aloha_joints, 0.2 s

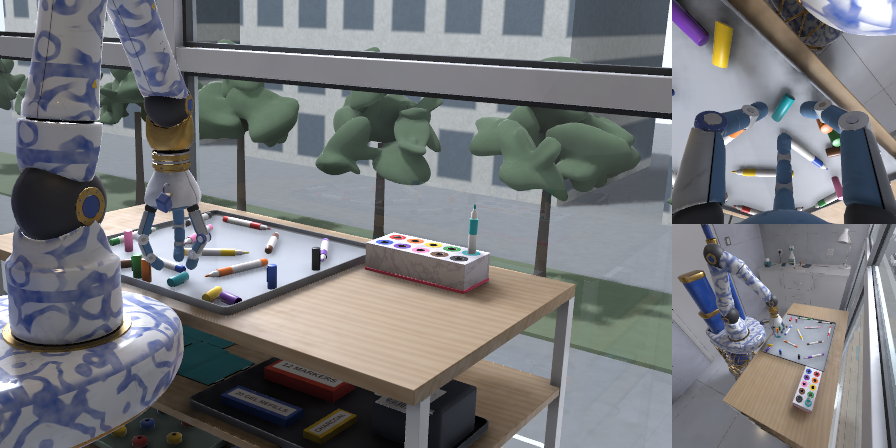R joints -17 6 12 138 -3 36 -76, 318 140 827, 1 0 -100, -31 95 -1, 42, tips 0 -29 146, 26 14 146, -25 15 147. Torso joints 427. Base. Camera -383 -937 1222, 68 69 -25, 71 -70 2
[-0.300, 0.106, 0.213, 2.408, -0.054, 0.623, -1.334, 0.30, 0.000, -0.029, 0.146, 0.026, 0.014, 0.146, -0.025, 0.015, 0.147, 0.427, 0.000, 0.000, 0.000]

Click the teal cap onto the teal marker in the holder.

[-0.303, 0.141, 0.213, 2.411, -0.065, 0.589, -1.322, 0.24, 0.000, -0.024, 0.147, 0.022, 0.012, 0.146, -0.021, 0.012, 0.147, 0.427, 0.000, 0.000, 0.000]
